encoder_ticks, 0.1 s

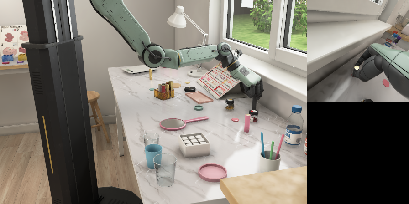R joints -43 30 64 -33 -67 86, 661 416 73, 18 31 -93, 86 -51 0, 4, tips 18 40 148, 22 72 150, 8 53 83, -14 48 73. Torso joints 675. Base. Camera 793 -1015 553, -39 85 -34, 91 41 -3
1562,2388,2775,1677,1290,3031,4,18,40,148,22,72,150,8,53,83,-14,48,73,675,0,0,2048

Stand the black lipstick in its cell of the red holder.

1562,2385,2803,1684,1271,3014,0,21,58,142,24,55,144,8,53,80,-14,49,71,675,0,0,2048
